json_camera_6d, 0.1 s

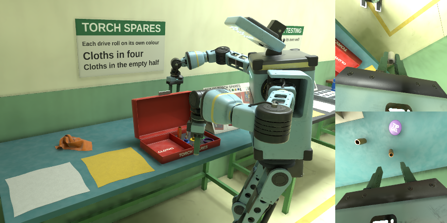R 45 -123 1831, -5 94 33, -82 15 -56, 50. L 116 150 1060, -4 95 32, -22 30 -93, 18. Base. Camera 665, 4 -95 -32
{"right": {"position": [0.045, -0.123, 1.831], "rotation": [0.575, 0.300, -0.761, -0.817, 0.150, -0.557], "gripper": 0.050}, "left": {"position": [0.116, 0.150, 1.060], "rotation": [0.975, 0.109, -0.195, -0.219, 0.300, -0.929], "gripper": 0.018}, "base": [0.000, 0.000, 0.000]}

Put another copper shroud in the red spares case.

{"right": {"position": [0.044, -0.114, 1.834], "rotation": [0.575, 0.300, -0.761, -0.817, 0.150, -0.557], "gripper": 0.050}, "left": {"position": [0.116, 0.150, 1.060], "rotation": [0.975, 0.109, -0.195, -0.219, 0.300, -0.929], "gripper": 0.013}, "base": [0.000, 0.000, 0.000]}
